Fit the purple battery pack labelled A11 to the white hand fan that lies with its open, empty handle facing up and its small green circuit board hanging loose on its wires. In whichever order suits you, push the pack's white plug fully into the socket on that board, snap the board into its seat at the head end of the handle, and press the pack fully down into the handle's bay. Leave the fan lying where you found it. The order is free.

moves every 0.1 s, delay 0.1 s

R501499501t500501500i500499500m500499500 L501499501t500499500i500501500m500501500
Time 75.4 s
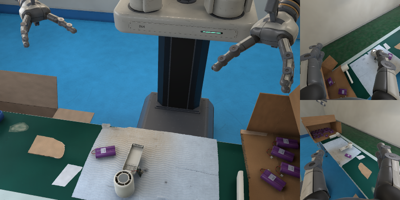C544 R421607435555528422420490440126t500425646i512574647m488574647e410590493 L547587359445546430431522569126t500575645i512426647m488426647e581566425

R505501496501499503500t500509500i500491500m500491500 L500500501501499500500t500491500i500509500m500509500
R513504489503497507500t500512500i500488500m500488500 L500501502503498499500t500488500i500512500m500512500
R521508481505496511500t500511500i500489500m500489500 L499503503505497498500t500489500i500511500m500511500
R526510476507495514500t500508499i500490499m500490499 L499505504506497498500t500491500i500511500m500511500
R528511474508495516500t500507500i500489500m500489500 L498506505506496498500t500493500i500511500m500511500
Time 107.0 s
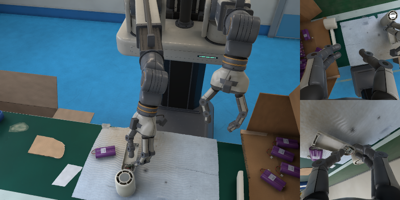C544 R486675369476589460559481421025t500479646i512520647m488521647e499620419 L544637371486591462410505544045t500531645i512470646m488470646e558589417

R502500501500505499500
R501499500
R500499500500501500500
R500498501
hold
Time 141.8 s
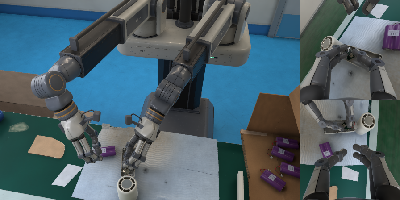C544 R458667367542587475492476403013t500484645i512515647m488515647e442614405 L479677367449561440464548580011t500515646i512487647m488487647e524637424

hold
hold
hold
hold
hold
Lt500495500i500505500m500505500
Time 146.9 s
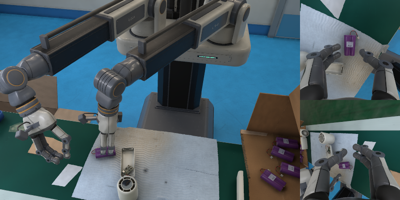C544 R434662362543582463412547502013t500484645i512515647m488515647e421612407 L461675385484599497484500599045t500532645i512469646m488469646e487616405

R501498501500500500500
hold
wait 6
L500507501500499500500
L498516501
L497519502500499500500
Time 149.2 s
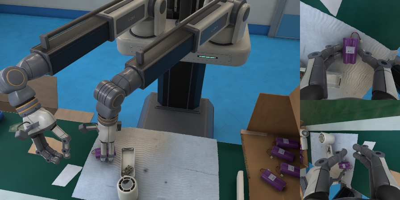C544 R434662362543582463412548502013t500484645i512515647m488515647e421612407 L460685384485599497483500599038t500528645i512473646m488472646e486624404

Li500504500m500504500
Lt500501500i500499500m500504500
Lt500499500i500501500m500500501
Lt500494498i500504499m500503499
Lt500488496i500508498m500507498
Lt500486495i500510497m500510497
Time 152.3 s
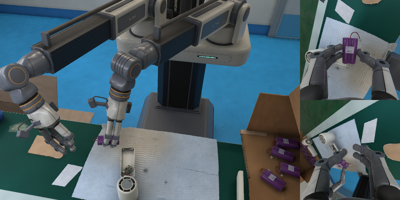C544 R438660369545587478425550543013t500484645i512515647m488515647e423609404 L465667383472592471487526596031t500523645i512476647m488475646e498612417

R506496511514512495500 L512492499484503507500
R507497510514512495500 L512493499484503507500
R508497509515512495500 L512495499484503506500
R511498507515512495500 L513497499484503506500
R514498506514513495500 L512498499484503507500
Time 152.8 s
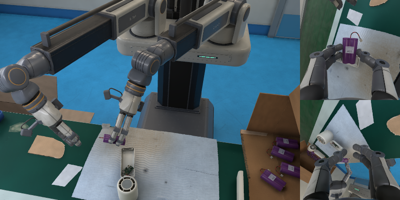C544 R442659374550586491442541570013t500484645i512515647m488515647e424608402 L471664381459576449488551585031t500523645i512476647m488475646e511617430

R516498505514513495500 L512498499484504507500
R516499505514512495500 L512498499484504507500
R515499504514512495500 L512499499485503506500
R515499505514512495500 L510499499486502505500
R515499505514512495500 L508498499488502505500
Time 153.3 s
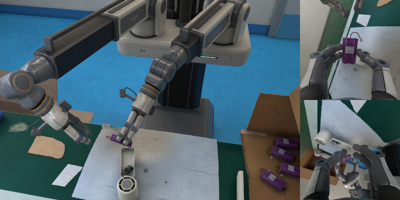C544 R450659377557582500464525590013t500484645i512515647m488515647e427610399 L476663379447554434486571569031t500523645i512476647m488475646e523627439

R516499505514512495500 L507498500491502504500
R515499505514512495500 L506498500493501503500
R514499505513511495500 L505499500495501502500
R513501504510508496500
R513504503507506498500
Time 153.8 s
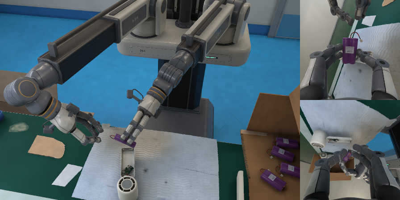C544 R457660379565576507485503599013t500484645i512515647m488515647e429613397 L479663379443541429483579560031t500523645i512476647m488475646e528634442

R512507503504503499500
R511508503
R506505502
hold
hold
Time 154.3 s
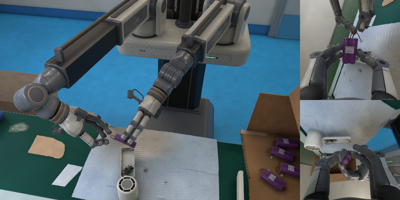C544 R462663380566574509489498599013t500484645i512515647m488515647e433617397 L479663379443541429483578560031t500523645i512476647m488475646e529634442

hold
R501498501
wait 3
R504501501499502502500 Lt500489497i500511497
R508503502499504504500
R511505503499505505500
R510506503499504504500
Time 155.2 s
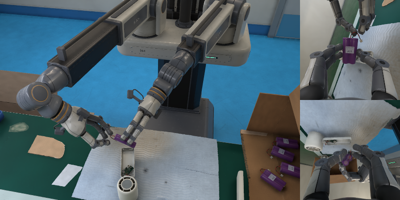C544 R464664380564576506492499600013t500484645i512515647m488515647e435617399 L479663379443542429483578560031t500524645i512476646m488475646e529634442

R509506503499503502500
R507506502499501501500
R505504501
hold
hold
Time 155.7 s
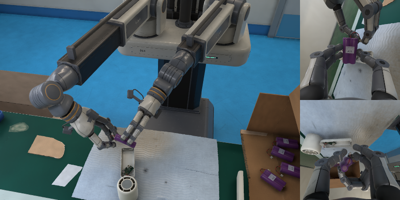C544 R468668380561579503496500600013t500484645i512515647m488515647e440619402 L479663379443542429483578560031t500524645i512476646m488475646e529634442

hold
Rt500505500i500495500m500494500
hold
Ri500495500m500494500
Rt500505500i500494499m500494499
Ri500494500m500494500
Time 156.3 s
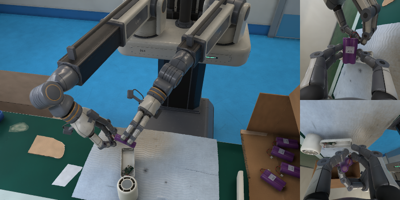C544 R468668380561579503496500600003t500489645i512510647m488509647e440619402 L479663379443542429483578560031t500524645i512476646m488475646e529634442

Rt500505500i500495500
Rt500501499i500500499m500498499
Rt500504497i500499498m500496497
hold
Rt500506498i500497499m500494497
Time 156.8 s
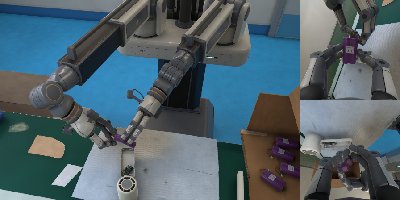C544 R468668380561579503496500600000t500491645i512506646m488507647e440619402 L479663379443542429483578560031t500524645i512476646m488475646e529634442

Rt500504499m500494498
hold
Rt500504498
hold
hold
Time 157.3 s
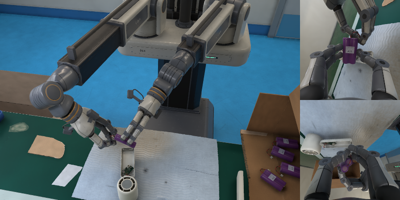C544 R468668380561579503496500600000t500493645i512504645m488507647e440619402 L479663379443542429483578560031t500524645i512476646m488475646e529634442

R501496500498497504500 L501497500503499501500
R502495499496493508500 L502497500506497501500
R503494498495491510500 L504497500508496501500
R502494498495490510500 L504496500508496501500
R502493497495490510500 L504496499509496501500
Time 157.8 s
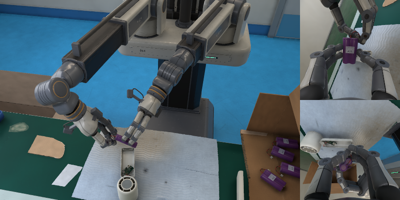C544 R468667380552585504485504599000t500493644i512504645m488507647e445615401 L480662378445547431480573566031t500524645i512476646m488475646e528632441

R503494497494489510500 L503497499509496501500
R503494497494488509500 L503497499509496502500
R503494497494487509500 L504497499510496502500
R503495496494487509500 L504497499510496501500
R504495496493486509500 L504497499510495501500
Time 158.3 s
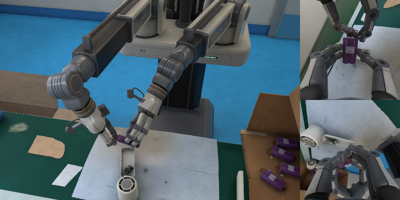C544 R468665378538593505466509593000t500493644i512504645m488507647e454609399 L481662378448556436474561575031t500524645i512476646m488475646e527626437

R504495496493486508500 L504497499510495502500
R503496496493485508500 L504497499511495502500
R504497496493484507500 L504498499511496501500
R504497495493484506500 L504498499511496501500
R504497495492483505500 L504498499511495502500
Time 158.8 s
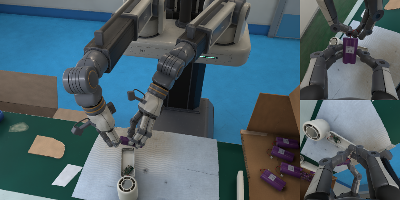C544 R470663375522598500438514577000t500493644i512504645m488507647e462606399 L484662377453568444465544583031t500524645i512476646m488475646e527621432

R504498495492483505500 L505498498512495502500
R504498495492483504500 L505498498512495501500
R504499494493483503500 L505499498511495501500
R504500495493482502500 L504500499511495502500
R504501495493482501500 L504500499511495502500
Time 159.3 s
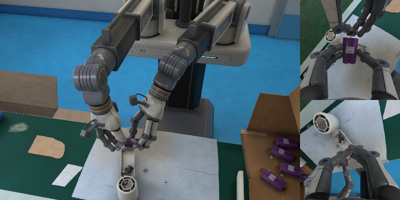C544 R472663371516598493416517552000t500493644i512504645m488507647e467605400 L486662376456578456456524587031t500524645i512476646m488475646e526616425

R504501495493482500500 L505500498511495501500
R504501495493482500500 L505500498511495501500
R504502495493483500500 L504500498511495502500
R505503495493484501500 L504500498511495502500
R505503495494484501500 L505501498511496502500
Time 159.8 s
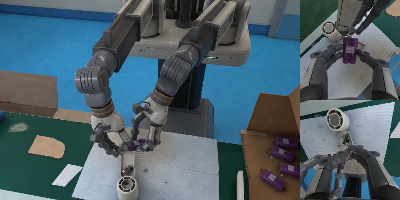C544 R474665368519597486404521520000t500493644i512504645m488507647e468607401 L488663375457584468448505585031t500524645i512476646m488475646e527613417

R506503495494484501500 L505501498511496501500
R506503496494484501500 L504501498510496501500
R506503496495485500500 L504501498510495501500
R505504496495485500500 L504501499509495502500
R504505497495486499500 L504501499509496502500
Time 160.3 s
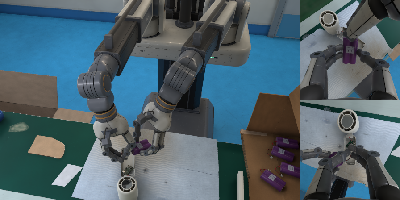C544 R476667365521596483402520493000t500493644i512504645m488507647e469610400 L490665374457588480442490581031t500524645i512477646m488475646e528612408

R505505498495486498500 L504501499509497501500
R504504497496487498500 L504501498509496501500
R504504497496487498500 L504501498508496501500
R504503498496488497500 L504501499507497501500
R503502499497493498500 L502500500505498501500
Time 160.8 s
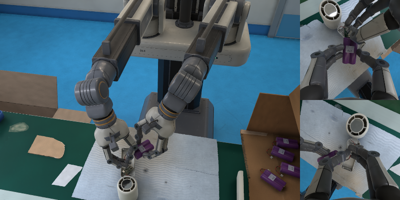C544 R479670363529594481408521467000t500493644i512504645m488507647e467613399 L492666373456590492437476573030t500524645i512478646m488475646e529613400

L501499500
hold
R500498501
hold
hold
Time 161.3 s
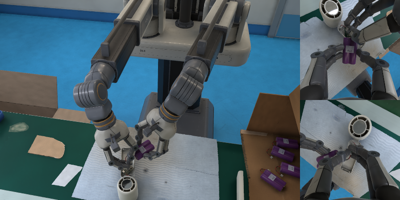C544 R479671362532593481411522461000t500493644i512504645m488507647e466615399 L492667373456590495436472571030t500524645i512478646m488475646e530613398

hold
R498499500t500503499i500501500m500496498
R497499500t500498500i500505501m500501499
R497499499t500493501i500510502m500506500
R497497497t500491501i500511502m500508500 L501498501
R497494495t500491501i500508501m500508500 L502499504
